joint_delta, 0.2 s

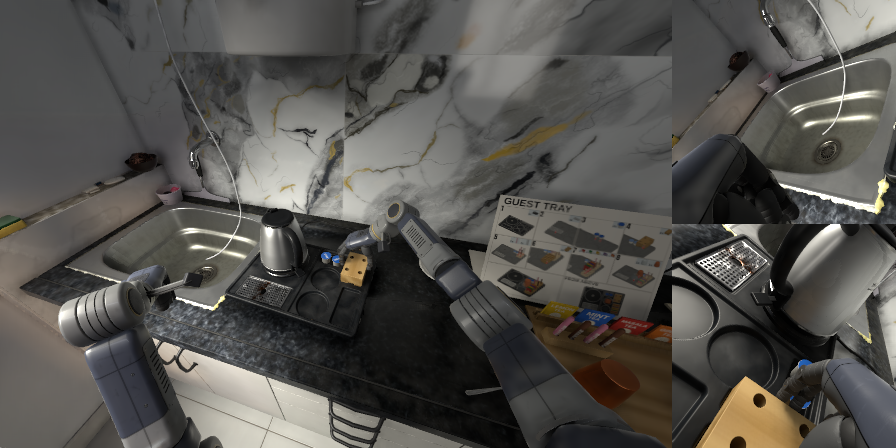R joints 6 70 -49 28 78 -71 -63, 660 -45 903, -2 1 -100, 30 95 0, 69, tips 16 3 124, 24 87 125, 6 87 125, -10 41 56, -22 41 51. L joints 17 19 13 124 -4 -91 -2, 443 395 1006, 21 13 -97, -83 -50 -25, 0, tips 21 -44 80, 17 -48 125, 6 -44 74, -10 -40 66, -22 -39 60. Torso joints 598. Base. Camera 122 3 1473, 79 2 -61, 3 -100 0

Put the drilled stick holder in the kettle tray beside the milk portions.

R504510502515496485517506t500497500i500504500m500504500r500500501l500500501 Lt501500500i500500500m500500500r500500500l500500500 B500500500
